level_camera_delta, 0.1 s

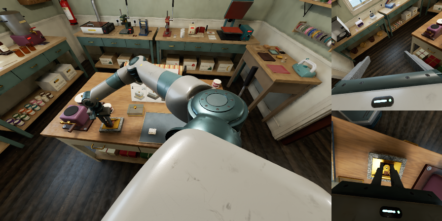R -421 701 437, 0 100 0, -100 0 -5, 24. L -565 213 -327, -71 59 38, 56 16 81, 128. Base. Head -59 51. Camera 769, 0 78 63, 100 0 0

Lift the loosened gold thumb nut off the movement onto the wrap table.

R499497501500429500490 L500500500500500500500 B500500500 E501500
